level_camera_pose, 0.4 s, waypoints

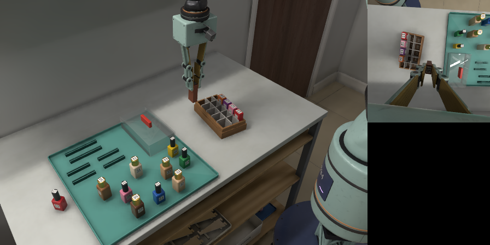R 22 629 975, -2 100 -2, -85 -2 -53, 19. Base. Camera 827, -1 64 77, 100 2 0
R506657494498600498415498447019 B500500500

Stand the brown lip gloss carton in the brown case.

R529663520500600500412500452014
